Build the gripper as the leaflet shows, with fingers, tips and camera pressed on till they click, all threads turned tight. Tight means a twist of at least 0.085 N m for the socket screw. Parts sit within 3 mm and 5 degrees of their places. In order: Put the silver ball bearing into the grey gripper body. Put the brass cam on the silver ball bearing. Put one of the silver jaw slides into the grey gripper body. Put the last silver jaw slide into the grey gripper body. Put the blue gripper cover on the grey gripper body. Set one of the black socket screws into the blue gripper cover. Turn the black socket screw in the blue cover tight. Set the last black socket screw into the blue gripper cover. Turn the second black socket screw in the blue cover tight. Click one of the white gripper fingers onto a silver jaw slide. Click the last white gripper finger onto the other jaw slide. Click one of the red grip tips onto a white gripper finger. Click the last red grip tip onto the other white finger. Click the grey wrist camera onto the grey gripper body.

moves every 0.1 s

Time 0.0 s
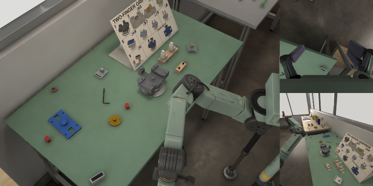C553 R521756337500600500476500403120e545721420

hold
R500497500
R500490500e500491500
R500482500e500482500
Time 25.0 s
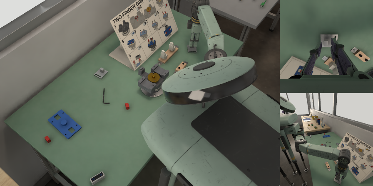C553 R574780552499600499496499400028e580728463

R499510502
hold
hold
hold
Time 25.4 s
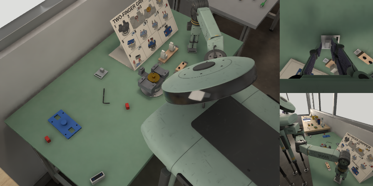C553 R574784553500600500495500400028e580730463

R500503499
R500506499
R500506499
R500505500
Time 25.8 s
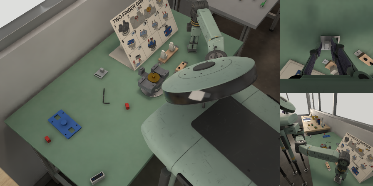C553 R574786552500600500495500400028e581730462

hold
hold
R500500500500500500472
hold
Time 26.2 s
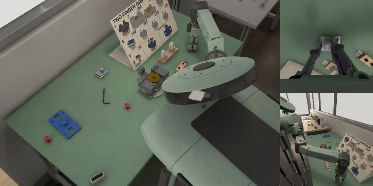C553 R574787552500600500495500400028e581731462

hold
hold
hold
hold
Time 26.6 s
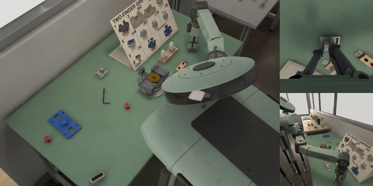C553 R574787552500600500495500400014e581731462

hold
hold
hold
hold
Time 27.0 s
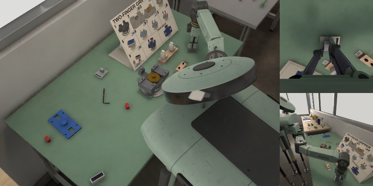C553 R574787552500600500495500400013e581731462

R498491498500498500500
R495482495500494500500
R489477486500489500500
R482477477500484500500
